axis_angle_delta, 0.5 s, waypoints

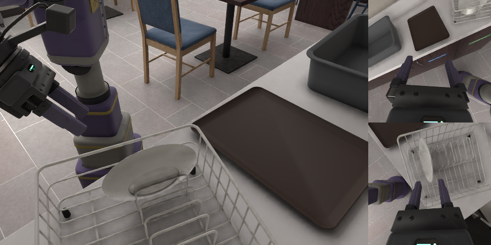R 210 -530 265, 61 6 -79, 25 -96 12, 34. L 309 8 335, 48 -69 -54, -87 -33 -37, 68. Camera 371 -811 507, -3 75 -66, 100 4 -1

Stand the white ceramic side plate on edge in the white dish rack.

done
